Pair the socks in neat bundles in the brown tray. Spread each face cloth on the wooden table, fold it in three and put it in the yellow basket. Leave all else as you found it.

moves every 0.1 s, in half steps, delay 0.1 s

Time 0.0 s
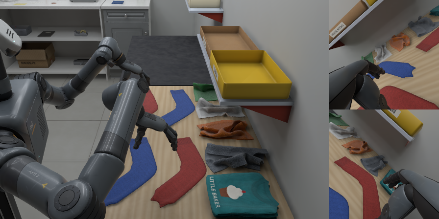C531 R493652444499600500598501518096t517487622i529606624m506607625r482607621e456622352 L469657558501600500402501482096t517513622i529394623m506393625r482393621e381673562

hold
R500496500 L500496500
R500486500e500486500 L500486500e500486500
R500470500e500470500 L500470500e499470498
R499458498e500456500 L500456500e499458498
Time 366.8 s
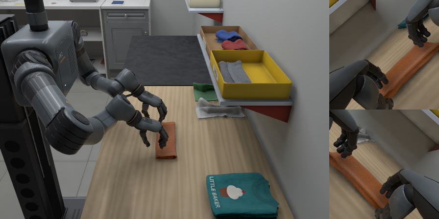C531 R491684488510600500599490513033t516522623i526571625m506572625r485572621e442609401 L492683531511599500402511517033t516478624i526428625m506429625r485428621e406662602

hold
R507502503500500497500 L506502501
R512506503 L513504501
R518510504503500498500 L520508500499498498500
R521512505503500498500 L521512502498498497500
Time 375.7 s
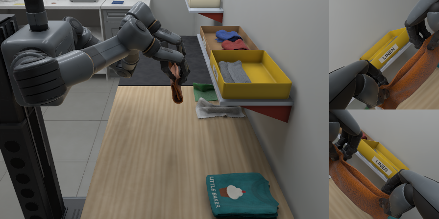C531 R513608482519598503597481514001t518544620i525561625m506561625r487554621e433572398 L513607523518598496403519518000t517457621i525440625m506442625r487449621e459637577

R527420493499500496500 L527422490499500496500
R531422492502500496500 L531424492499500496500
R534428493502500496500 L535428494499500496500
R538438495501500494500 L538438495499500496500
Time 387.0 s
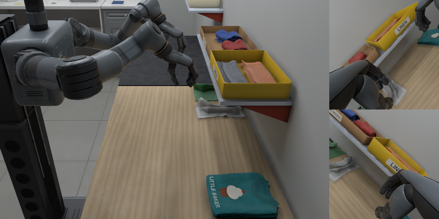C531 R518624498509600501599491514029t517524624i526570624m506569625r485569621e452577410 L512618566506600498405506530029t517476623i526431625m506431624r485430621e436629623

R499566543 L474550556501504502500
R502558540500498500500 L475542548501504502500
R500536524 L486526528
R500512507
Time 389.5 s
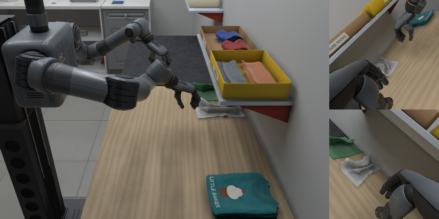C531 R528668534513599503597487521029t517524624i526570624m506569625r485569621e471604443 L496650597503600498409504541029t517476623i526431625m506431624r485430621e394644626

R531540546501498494500 L485524521500504500500
R534538547 L486524515
R541532549502498496500 L488522514
R548528549502498496500 L488518514500502500500
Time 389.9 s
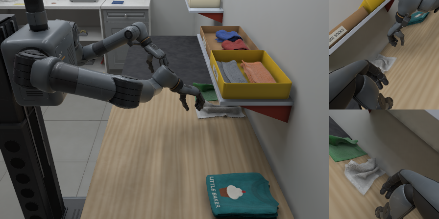C531 R536676544515599503596484523029t517524624i526570624m506569625r485569621e472610456 L493656601503600498410504543029t517476623i526431625m506431624r485430621e389645624

R552524548502498496500 L488516511
R556522546 L490516510
R553522543502498496500 L491516509
R544522533 L493512507
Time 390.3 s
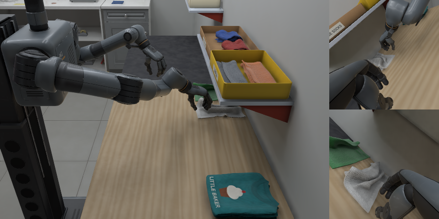C531 R547682554517598504596483524029t517524624i526570624m506569625r485569621e469615473 L491660604503600498410504543029t517476623i526431625m506431624r485430621e385645623

R531522522500500497500 L495508504500502500500
R518522511 L497508500
R509522506 L499506498
R506524501e489506523 L500504500
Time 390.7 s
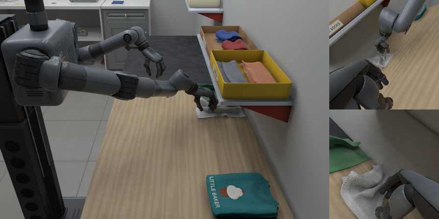C531 R552686559518598505595481524029t517524624i526570624m506569625r485569621e466618482 L490661605503600498410504544029t517476623i526431625m506431624r485430621e384645623

R504522502e491504521 L500504500
R504516502e492502516
R500512500e496502508
hold
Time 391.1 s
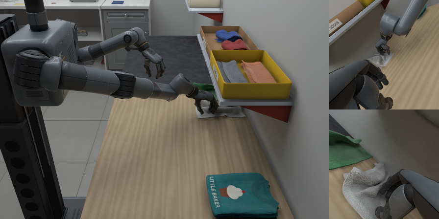C531 R553691559518598505595481524029t517524624i526570624m506569625r485569621e464619486 L490662605503600498410504544029t517476623i526431625m506431624r485430621e384646622

hold
R502500499
hold
R500500500
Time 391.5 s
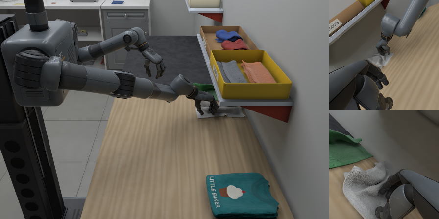C531 R553691559518598505595481524029t517524624i526570624m506569625r485569621e464619487 L490662605503600498410504544029t517476623i526431625m506431624r485430621e384646622

hold
R500500500
R502504499
R500506500
R500506500
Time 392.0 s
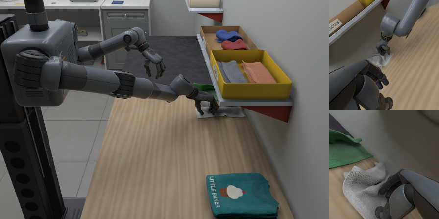C531 R553692559519598505595481524029t517524624i526570624m506569625r485569621e463619487 L490662605503600498410504544029t517476623i526431625m506431624r485430621e384646622

R500506500
R500506500
R500504500
R502504499
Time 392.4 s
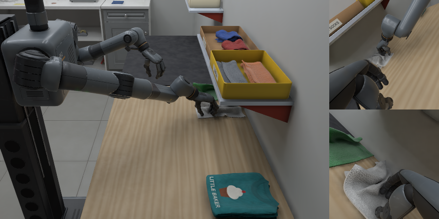C531 R553693559518598505595481524029t517524624i526570624m506569625r485569621e462620489 L490662605503600498410504544029t517476623i526431625m506431624r485430621e384646622

R503506500
Rt500499500
hold
hold
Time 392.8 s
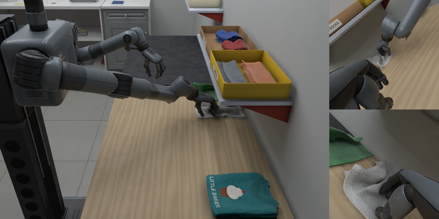C531 R554693559518598505595481524029t516524624i526570624m506569625r485569621e461621490 L490662605503600498410504544029t517476623i526431625m506431624r485430621e384646622

R500504500t501499500
hold
hold
R499504498
R494504492500500503500
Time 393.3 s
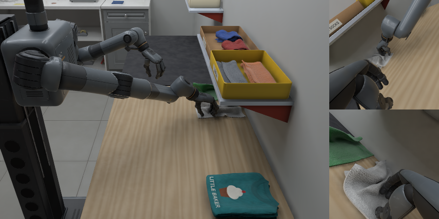C531 R554693559518598505595481524029t517524623i526570624m506569625r485569621e461621490 L490662605503600498410504544029t517476623i526431625m506431624r485430621e384646622

R490506483499500506500
R486506471497500507500
R481506460497500510500t499496501
R477506455498500511500
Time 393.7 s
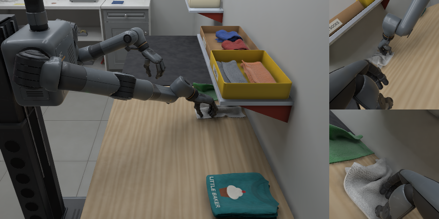C531 R552694556515599504596484524027t518527623i526570624m506569625r485569621e465619483 L490662605503600498410504544029t517476623i526431625m506431624r485430621e384646622

R475506452498500511500t499495501
R472506451497500510500t499495501
R472506451497500507500t498495501
R471506450497500507500t498494501
